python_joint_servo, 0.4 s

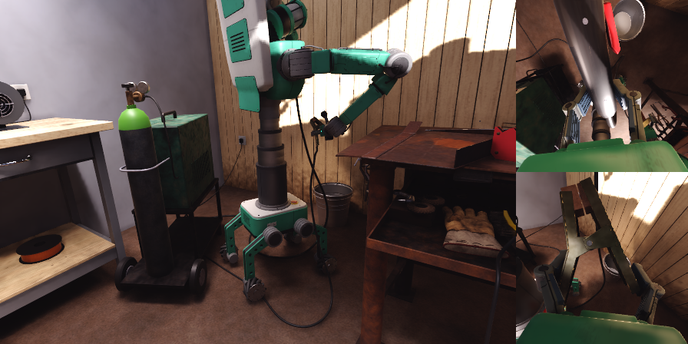R joints 92 26 14 136 -71 62 130, 257 -93 767, 30 90 -31, 95 -32 0, 96. L joints 168 -16 -16 129 27 -46 23, 358 319 1011, 0 0 -100, 82 -58 0, 32. Torso joints 254. Base. Camera -670 -1381 1068, 38 88 -30, 91 -41 -6
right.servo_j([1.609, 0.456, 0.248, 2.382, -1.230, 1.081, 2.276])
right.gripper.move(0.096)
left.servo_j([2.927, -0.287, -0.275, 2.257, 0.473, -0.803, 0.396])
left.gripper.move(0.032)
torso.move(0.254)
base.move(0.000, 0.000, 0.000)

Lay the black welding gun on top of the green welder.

right.servo_j([1.611, 0.456, 0.247, 2.386, -1.227, 1.080, 2.278])
right.gripper.move(0.086)
left.servo_j([2.935, -0.291, -0.275, 2.257, 0.471, -0.808, 0.397])
left.gripper.move(0.022)
base.move(0.020, -0.007, 0.240)
